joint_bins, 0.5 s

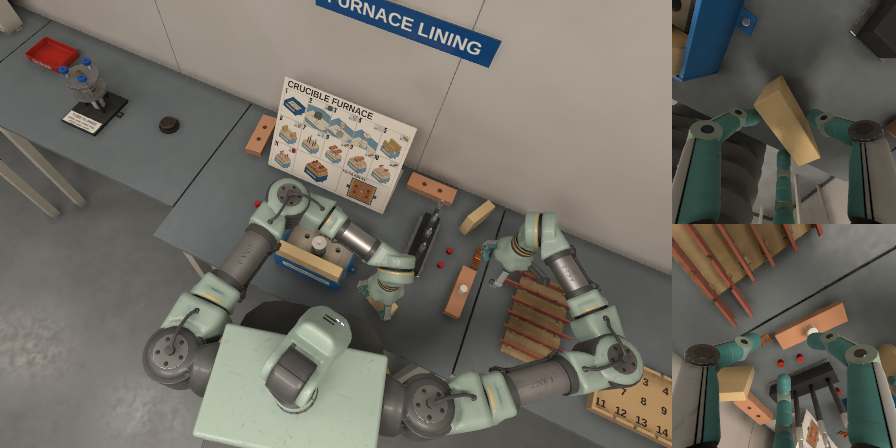R joints 86 71 -85 102 -127 111 69, 444 -442 940, 0 0 -100, -27 96 0, 60, tips 0 -38 147, 33 19 147, -33 19 146. L joints 89 -12 -104 98 -121 92 42, 325 -155 863, 0 0 -100, 75 -66 0, 60, tips 0 38 147, 33 -19 147, -32 -19 146. Torso joints 358. Base. Camera -28 -37 1953, 45 3 -89, 19 -98 6

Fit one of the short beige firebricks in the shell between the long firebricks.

128 128 128 128 128 128 128 109 128 128 128 128 128 128 128 128 128 128 128 128 128 128 128 128 66 128 118 128 118 134 128 137 134 128 128 128 128 128
